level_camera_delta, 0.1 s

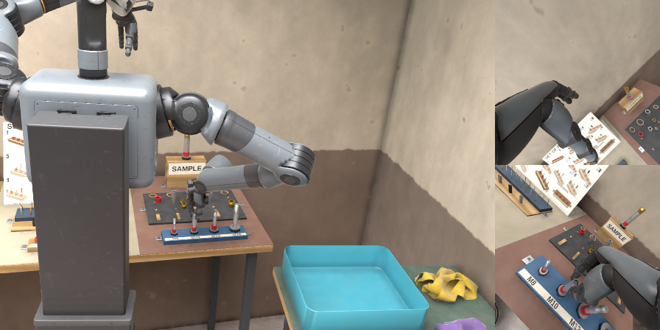R -105 796 1472, -1 100 -8, -46 7 88, 3, tips 17 31 124, 24 58 124, 6 44 66, -13 42 59. L -367 300 1663, 0 100 0, 11 0 -99, 96, tips 17 13 122, 29 -106 123, 6 -107 125, -18 -107 121. Camera 875, 3 38 92, 100 -9 0

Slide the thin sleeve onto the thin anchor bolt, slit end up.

R500511500500500500497t501505499i500495498m500500500r500500500 L500500500
